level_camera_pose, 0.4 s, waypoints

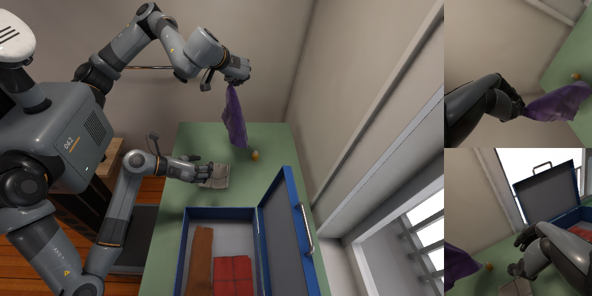R -77 601 454, 53 54 66, 78 0 -63, 38, tips 17 20 124, 26 74 124, 6 74 124, -15 74 121. L 34 408 648, -10 78 61, -100 -6 -7, 0, tips 16 -40 124, 24 -51 125, 6 -48 125, -13 -48 121. Base. Camera 825, -2 76 65, 100 2 0
R481650363553554566578500437038t500500500i500500500m500500500r500500500 L508602412490578561400494493000t500500500i500500500m500500500r500500500 B500500500

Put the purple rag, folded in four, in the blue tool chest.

R480654366560548563572501431038m500500501r500499500 L509602413483561578402500479000t502484494i499512495m500505498
